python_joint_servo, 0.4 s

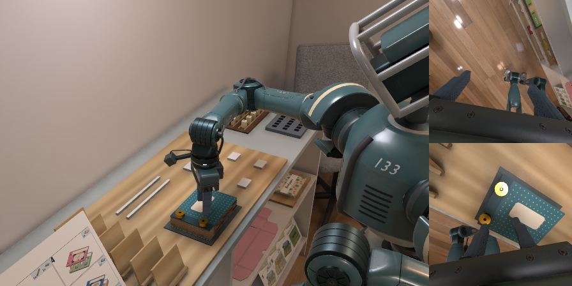R joints 66 67 -68 123 -98 95 55, 373 -277 96, 0 0 -100, -2 -100 0, 46. L joints 140 67 -123 109 -69 97 -142, 393 340 265, 0 0 -100, 0 -100 0, 110. Torso joints 355. Base. Camera 633 662 827, -25 -83 -49, -96 28 2
right.servo_j([1.153, 1.168, -1.184, 2.142, -1.705, 1.657, 0.958])
right.gripper.move(0.046)
left.servo_j([2.436, 1.165, -2.143, 1.897, -1.198, 1.698, -2.478])
left.gripper.move(0.110)
torso.move(0.355)
base.move(0.000, 0.000, 0.000)

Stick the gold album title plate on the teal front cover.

right.servo_j([1.066, 1.533, -1.159, 2.133, -1.636, 1.503, 0.388])
